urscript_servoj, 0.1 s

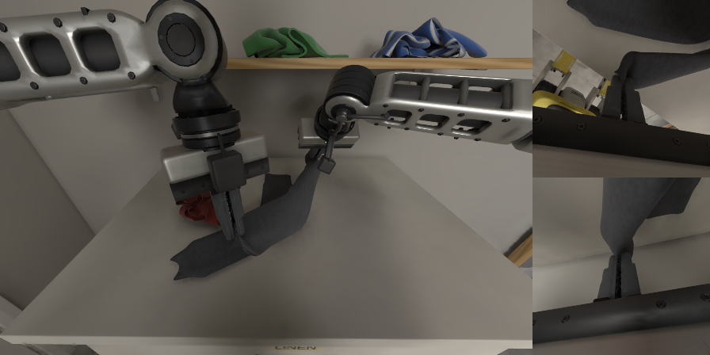R joints 108 35 -95 100 -113 77 -111, 569 -125 917, 66 -2 -75, 1 100 -1, 4. L joints 115 29 -88 111 124 -89 113, 316 46 921, -13 -11 -98, 49 -87 3, 4. Torso joints 224. Base. Head 0 32. Camera 130 0 1119, 85 0 -53, 0 -100 0
servoj([1.8853, 0.6056, -1.6590, 1.7502, -1.9746, 1.3395, -1.9309]) # right
rq_move(247) # right
servoj([2.0104, 0.5142, -1.5381, 1.9430, 2.1664, -1.5621, 1.9708]) # left
rq_move(247) # left
set_torso([0.224])
set_base([0.000, 0.000, 0.0000])
set_head([-0.0014, 0.5597])

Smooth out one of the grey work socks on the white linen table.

servoj([1.8827, 0.5323, -1.6544, 1.7223, -1.9794, 1.3577, -1.8890]) # right
rq_move(246) # right
servoj([2.0282, 0.5986, -1.5562, 1.9869, 2.1800, -1.5766, 1.9303]) # left
rq_move(245) # left
set_torso([0.223])
